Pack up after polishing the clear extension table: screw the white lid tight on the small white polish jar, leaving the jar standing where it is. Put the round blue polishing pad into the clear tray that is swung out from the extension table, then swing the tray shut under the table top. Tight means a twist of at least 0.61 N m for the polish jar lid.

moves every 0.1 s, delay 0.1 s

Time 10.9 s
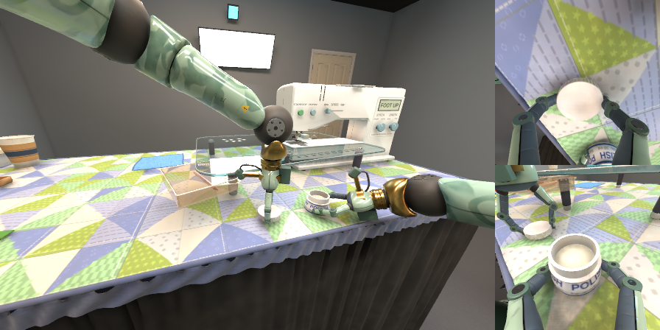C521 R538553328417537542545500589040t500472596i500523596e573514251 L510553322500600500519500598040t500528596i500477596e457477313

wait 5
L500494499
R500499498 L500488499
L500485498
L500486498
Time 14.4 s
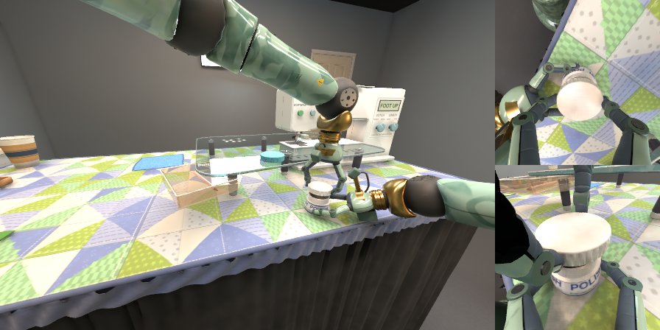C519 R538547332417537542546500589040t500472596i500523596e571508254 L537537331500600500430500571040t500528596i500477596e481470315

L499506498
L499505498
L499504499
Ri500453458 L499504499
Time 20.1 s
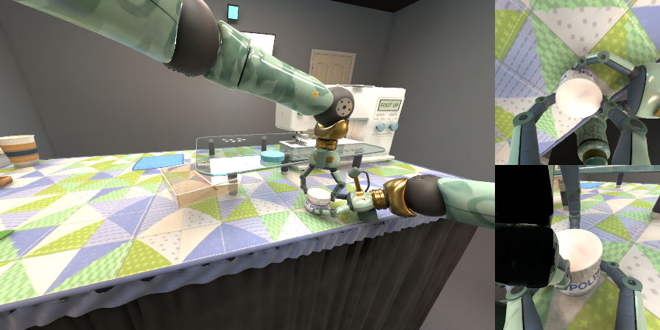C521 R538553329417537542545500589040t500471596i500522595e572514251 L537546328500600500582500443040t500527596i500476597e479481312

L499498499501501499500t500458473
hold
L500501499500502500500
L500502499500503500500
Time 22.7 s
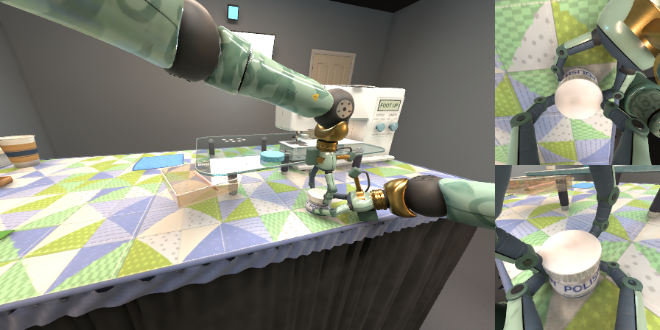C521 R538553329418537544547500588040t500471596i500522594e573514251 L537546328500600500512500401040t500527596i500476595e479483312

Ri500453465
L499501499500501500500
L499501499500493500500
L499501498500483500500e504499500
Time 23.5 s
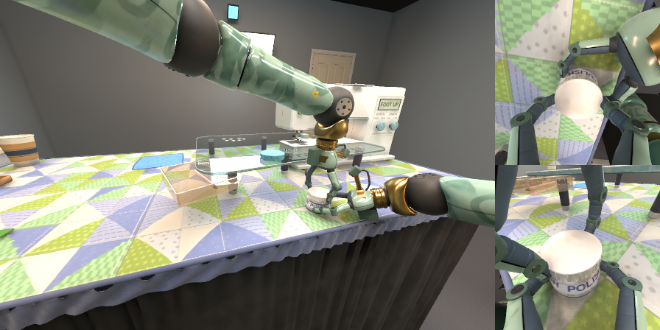C521 R538552329417537542546500589040t500472596i500524596e573513251 L537546328500600500542500409040t500526595i500475595e479481312

Rt500494501i500500499 Lt500504500i500498500
Rt500493501i500502499 Lt500505500i500496500
Rt500484499i500516500 Lt500515500i500484500
Rt500489500i500519500 Li500485501
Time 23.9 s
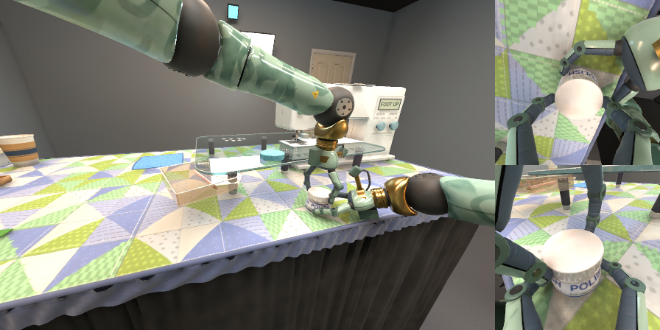C521 R538552328417537542545500589050t500466597i500526596e573513251 L537546328500600500544500410049t500531595i500472596e479481312

Rt500495499i500513500 Lt500508501i500489501
Rt500501500
Rt500503500
Li500501500
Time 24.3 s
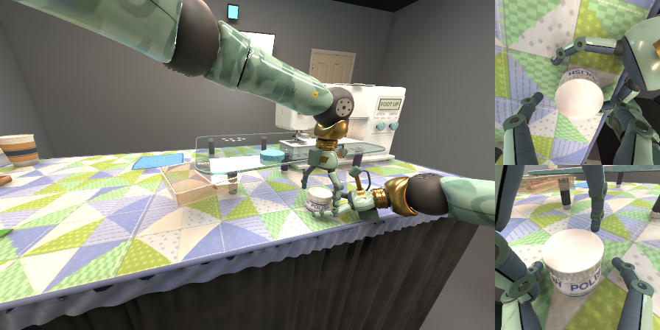C521 R538552328417537542545500589073t500458596i500542596e573513251 L537546328500600500544500410072t500541597i500458597e479481312

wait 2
Lt500501499
R499498498 L499499498
hold
L499498499
R502497497 L499495499t500501500
R506496495 L499491498t500502500i500498500
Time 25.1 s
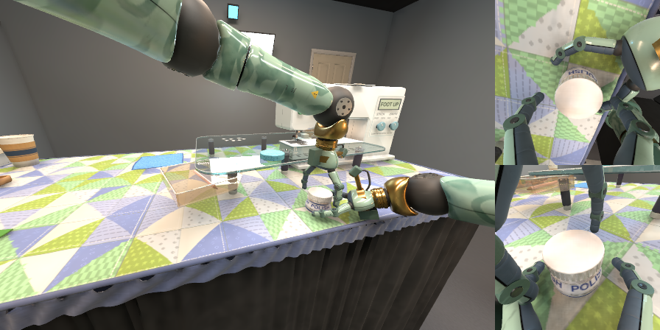C521 R538552328417537542545500589072t500459596i500542596e574513250 L537545328500600500544500410072t500542596i500459597e479481312

R513494492t500499500 L496484494
R519492488 L492477491t500502501i500497500
R525490484 L487469486501499500500
R530489482 L481464483t500503500i500497500
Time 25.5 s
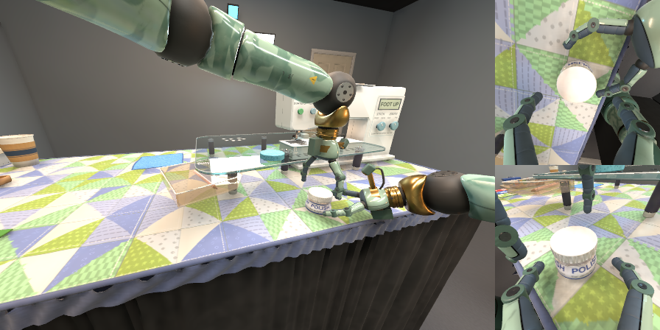C521 R545549325417537542545500589072t500458596i500542596e580512245 L535537325500600500544500410077t500544596i500457597e474474313

R531489481 L474462488500499500500t500502500
R528490482 L469463497499498500500t500503500i500497500
R521493487 L468466512500497500500
R513495491e505494498 L469471527500497501500t500501500e477487497
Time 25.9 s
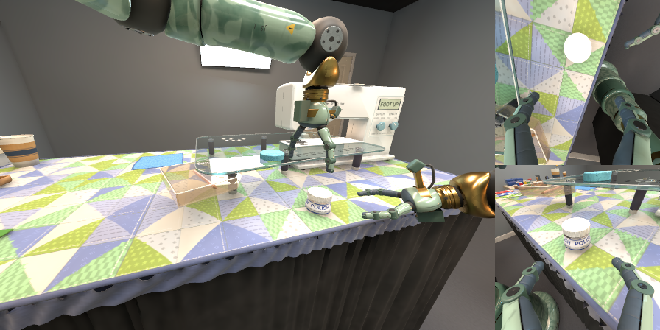C521 R558545318417537542545500589072t500458596i500542596e586510239 L523521323501600500546500411083t500547596i500453597e459466313

R507497495 L475481538500497501500
L483492544500497500500
L492504546500498500500
L499512543500498500500
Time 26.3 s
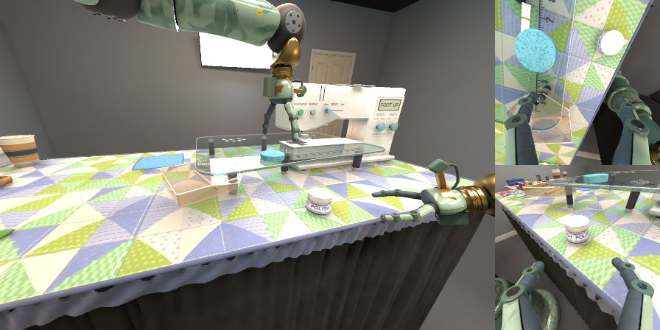C521 R561545316417537542545500589072t500458596i500542596e588509238 L514515340500600500551500414083t500548597i500452597e458467313

L503517534
L504517524
L502513513
L500508504
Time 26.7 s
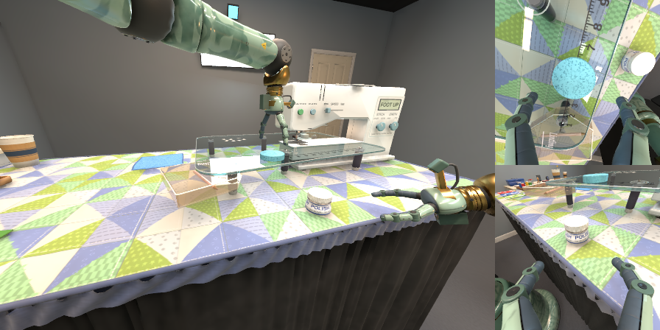C521 R561545316417537542545500589072t500458596i500542596e587509238 L515522354500600500552500414083t500548597i500452597e467472313

L500504500
hold
L499499498
hold
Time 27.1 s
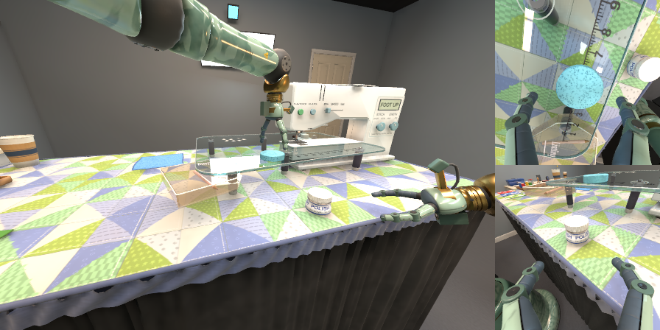C521 R561545316417537542545500589072t500458596i500542596e588509238 L515524355500600500552500414083t500548597i500452597e468473313

L499499498
hold
hold
R498499499
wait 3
L499502498t500497501i500505502
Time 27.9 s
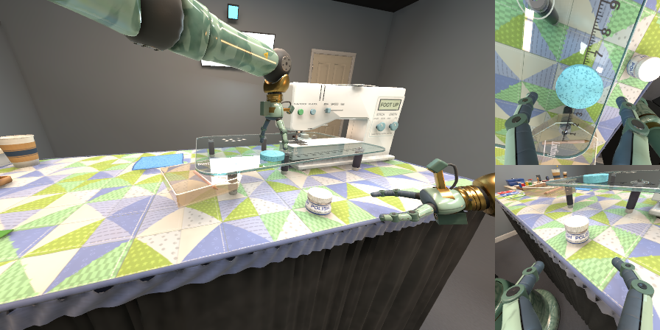C521 R561545316417537542545500589072t500458596i500542596e587509238 L515524355500600500552500414083t500548597i500452597e467473313

L500506498
L500511497t500499501i500502501
L500513497t500498500i500503500
L500511497i500502500
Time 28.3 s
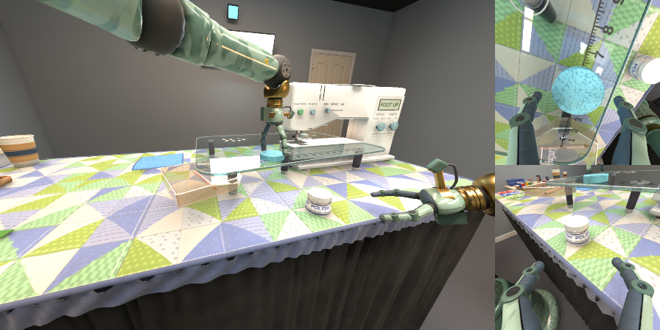C521 R561545316417537542545500589072t500458596i500542596e587509238 L515529355500600500552500414078t500546598i500456598e468475313

L500508497
Lt500500499i500498498
Lt500498500i500502500
Lt500498500i500501499
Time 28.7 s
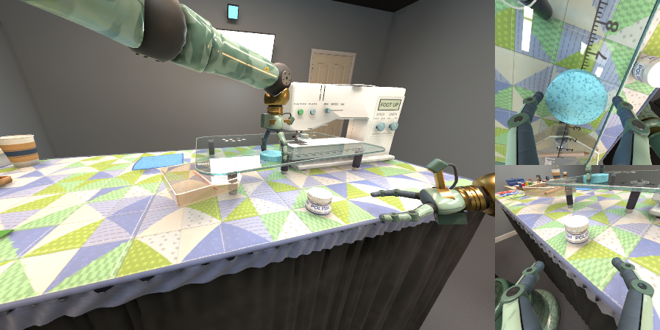C521 R561545316417537542545500589072t500458596i500542596e587509238 L516531354500600500552500414074t500543597i500458598e468476313

Lt500492500i500505500
Lt500498500i500503500
Lt500498499i500502499
Lt500499499i500503499
hold
Lt500497500i500504500
Li500501500
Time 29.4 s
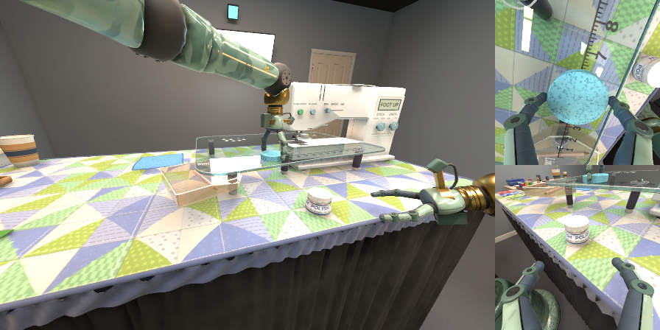C521 R561545316417537542545500589072t500458596i500542596e587509238 L516531354500600500552500414061t500537596i500465597e468476313

Li500505501
Lt500498500i500505500
L499500499i500505500
Lt500498500i500504500
L499499498t500497500i500504500
Li500504500
hold
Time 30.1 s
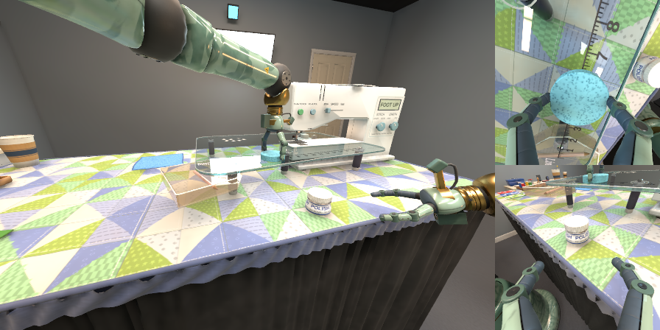C521 R561545316417537542545500589072t500458596i500542596e587509238 L515531354500600500552500414054t500534596i500470597e468476313

hold
L499498498t500498500
L499496498i500502500
L499494499
L499490499
L500487498
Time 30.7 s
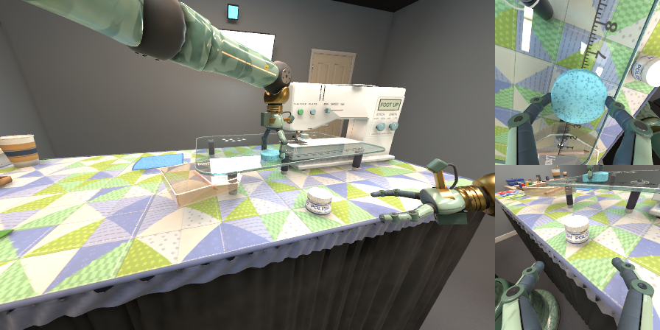C521 R561545316417537542545500589072t500458596i500542596e587509238 L515529355500600500552500414053t500534596i500470597e468475313

L499488498
L499491498
hold
hold
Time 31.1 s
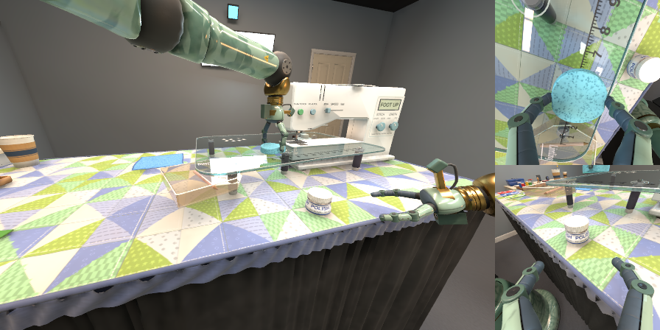C521 R561545316417537542545500589072t500458596i500542596e587509238 L515525355500600500552500414053t500534596i500470597e467473313

hold
L494499495499499501500
L487499492498499503500
L478499487497499505500
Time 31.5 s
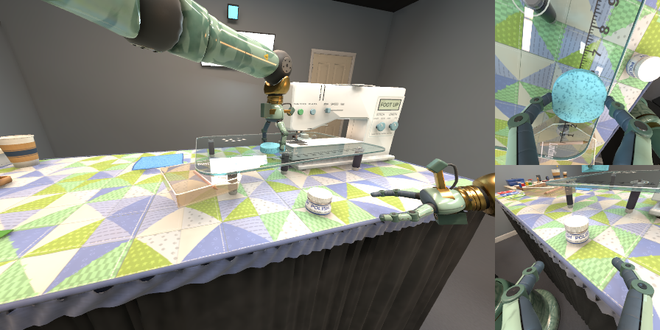C521 R561545316417537542545500589072t500458596i500542596e587509238 L514525353499600499552500415053t500534596i500470597e465473313

L470500483496498506500
L462501479495498508500
L457500476494498509500e469495496
L455500474493498510500e469494494
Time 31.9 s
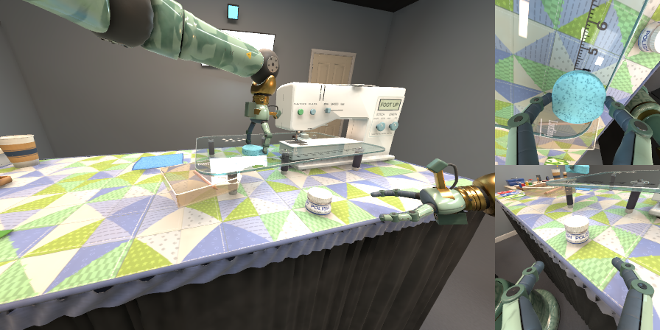C521 R561545316417537542545500589072t500458596i500542596e587509238 L500526346488599492554500416053t500534596i500470597e451471312

L455500474493497510500
L456500475493497510500
L457501475494498510500
L461500478495498509500
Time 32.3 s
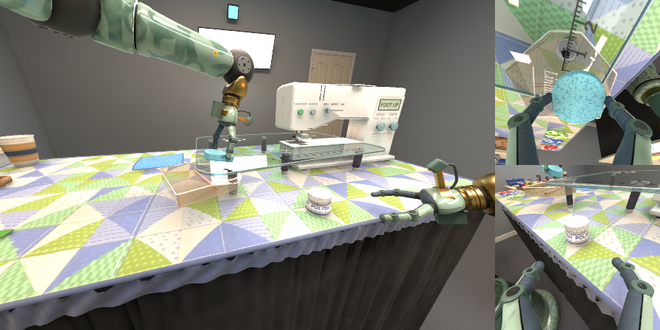C521 R561545316417537542545500589072t500458596i500542596e588509238 L480526335474595481558499418053t500534596i500470597e437470308

L467500481495498507500
L476500486496499505500
L485500490498500504500
L493499495499500502500
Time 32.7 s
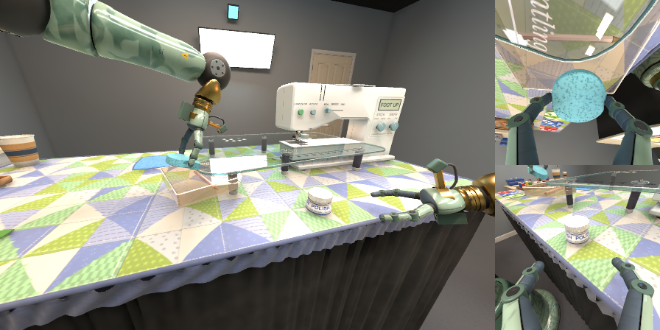C521 R561545316417537542545500589072t500458596i500542596e588509238 L467526328466591475559500420053t500534596i500470597e431471305

hold
hold
hold
L500503498
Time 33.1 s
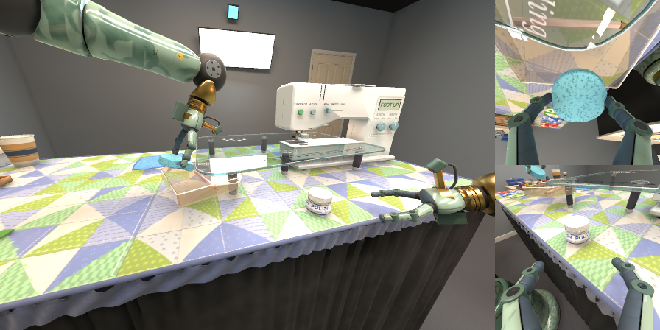C521 R561545316417537542545500589072t500458596i500542596e588509238 L466526327465590474559500420053t500534596i500470597e429472304

L500507498500500501500
L501511499
L502514500500500501500
L503514500501500499500
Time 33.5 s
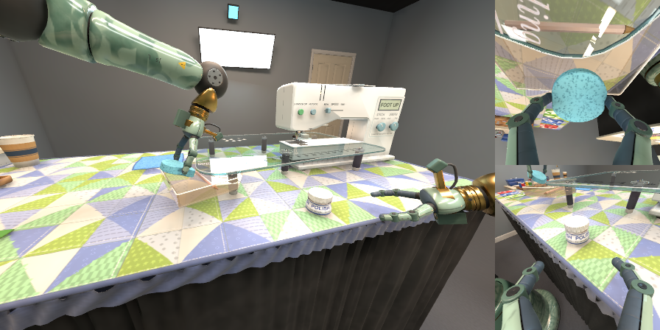C521 R561545316417537542545500589072t500458596i500542596e588509238 L466530327464589473559500420053t500534596i500470597e430473305

L504511501503500496500
L505509502505500493500
L505507502507501490500
L502506501509501488500
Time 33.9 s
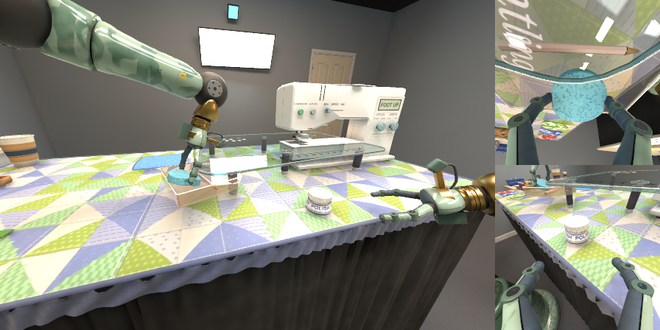C521 R561545316417537542545500589072t500458596i500542596e588509238 L468535328471593479559500419053t500534596i500470597e430475305

L500505500510500486500
L500505499510500486500
L500505498510500486500
L500503498508500489500
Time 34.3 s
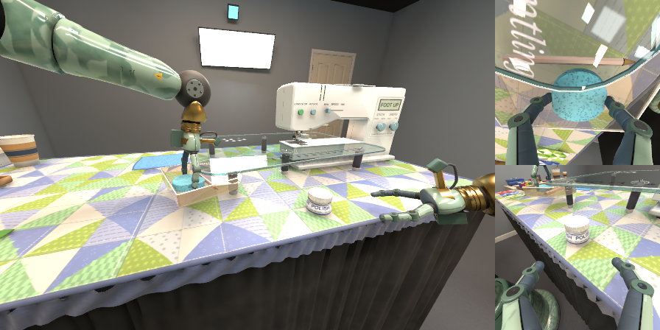C521 R561545316417537542545500589072t500458596i500542596e588509238 L469539329493600495559500419053t500534596i500470597e420477299

L499501498506500493500
Lt500501500i500498500
L500500499501500499500t500505500i500493500
Lt500508500i500489500
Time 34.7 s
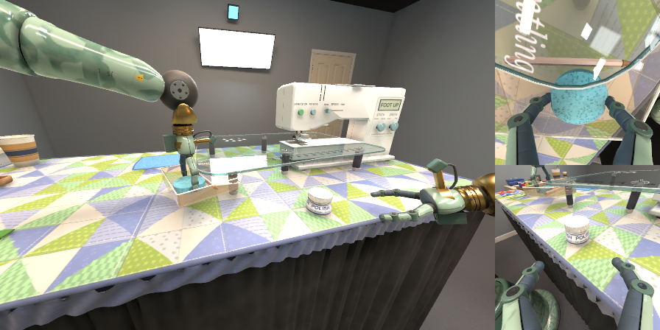C521 R561545316417537542545500589072t500458596i500542596e588509239 L469539329500600501559501419058t500536596i500467597e417478296

Lt500507500i500491500
hold
hold
hold
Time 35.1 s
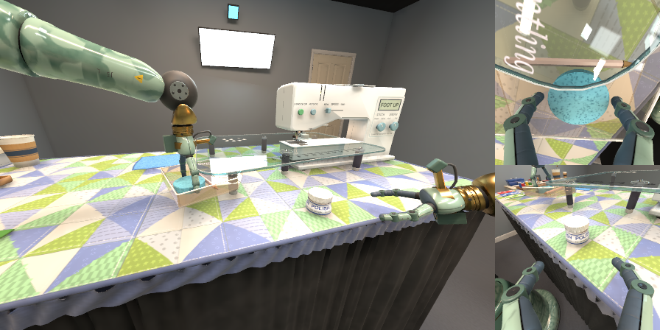C521 R561545316417537542545500589072t500458596i500542596e588509238 L469539329500600501559500419073t500542596i500459597e417478296

hold
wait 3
L500495498
L499491497t500501500i500498500
L499486496
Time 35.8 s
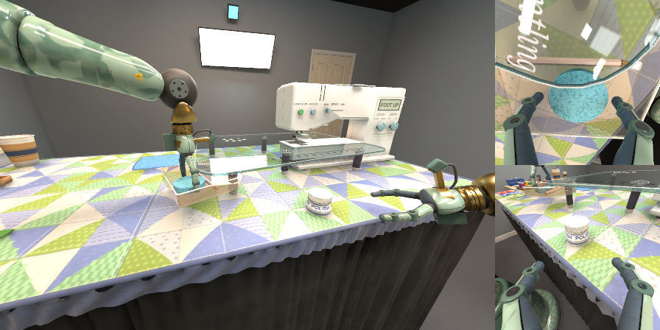C521 R561545316417537542545500589072t500458596i500542596e588509238 L468538329500600500559500419074t500543596i500458597e417478296

L500480496502502501500t500504500i500495500
L504476495505508504500e503492501
L510475493507513507500t500504500i500496500e507488505
L517478492511519511500t500503500
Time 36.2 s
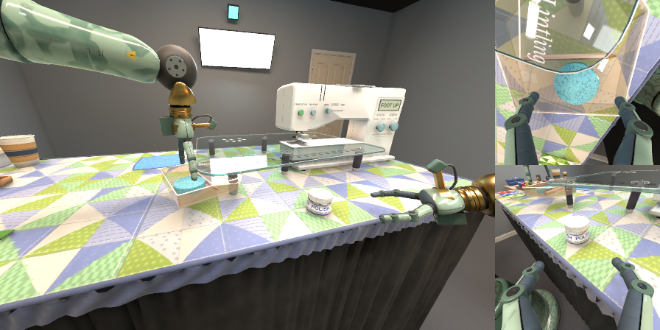C521 R561545316417537542545500589072t500458596i500542596e587509239 L470528327495600507549509413083t500547596i500453597e417475296

L523482492514524514500i500498500
L527488492515526517500
L528494492515526519500t500501500
L527501492513525520500
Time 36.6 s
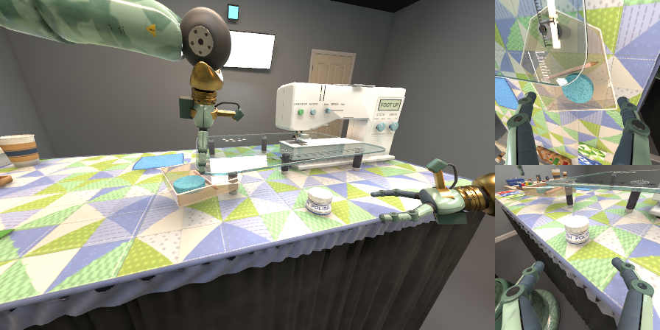C521 R561545316417537542545500589072t500458596i500542596e588509239 L481523325478591534508536407083t500549596i500451597e429469304

L524508492511523520500
L518514495509518516500
L512519497507513511500
L505520499504507506500
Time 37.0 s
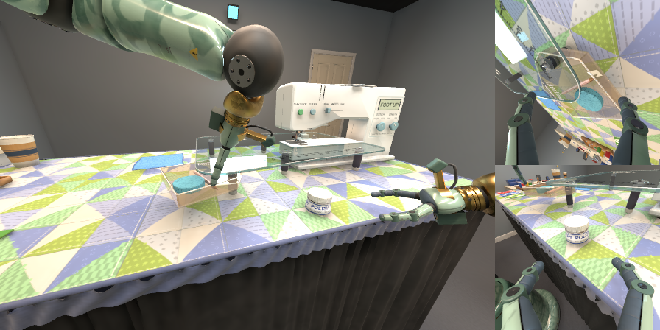C521 R561545316417537542545500589072t500458596i500542596e587509238 L489529323469578554472547416083t500550596i500451597e445470311

L500518501501503503500
L499513502
L499508501
L497504502
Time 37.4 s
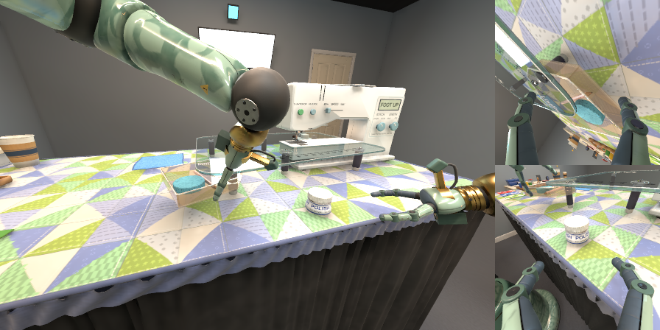C521 R561545316417537542545500589072t500458596i500542596e587509238 L489534324469577555468546417083t500550596i500451597e448472312

L495501503501499499500
L490498506502498498500
L485497508503496495500
L479497507505493491500
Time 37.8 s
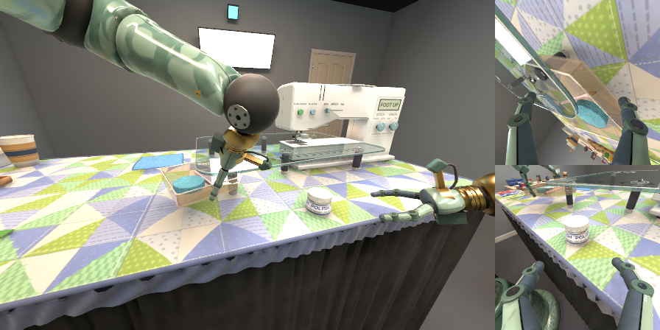C521 R561545316417537542545500589072t500458596i500542596e587509238 L485535327470577556473550418083t500550596i500451597e442473310

L475496506507491488500
L473496507508490486500t500499501e462510484
L473496509508490486500
L474497510507490485500
